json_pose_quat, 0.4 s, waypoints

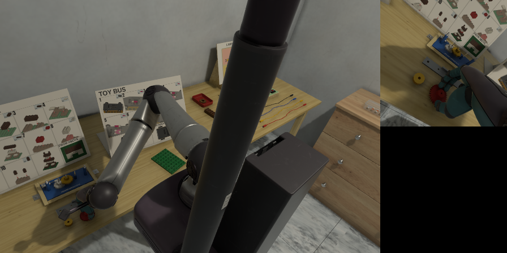R 364 210 780, 0 0 -100, 100 0 0, 28, tips 15 25 124, 24 68 125, 6 68 125, -10 40 66, -22 39 60. Base. Camera -192 380 1621, 53 -59 -61, -66 -74 14
{"arm": {"position": [0.364, 0.210, 0.780], "rotation": [0.002, -0.709, -0.706, 0.000], "gripper": 0.028, "thumb": [0.015, 0.025, 0.124], "index": [0.024, 0.068, 0.125], "middle": [0.006, 0.068, 0.125], "ring": [-0.010, 0.040, 0.066], "little": [-0.022, 0.039, 0.060]}, "base": [0.000, 0.000, 0.000]}

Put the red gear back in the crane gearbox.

{"arm": {"position": [0.364, 0.210, 0.781], "rotation": [-0.001, -0.709, -0.706, -0.003], "gripper": 0.006, "thumb": [0.015, 0.037, 0.124], "index": [0.024, 0.057, 0.125], "middle": [0.006, 0.057, 0.125], "ring": [-0.010, 0.040, 0.065], "little": [-0.022, 0.040, 0.058]}}
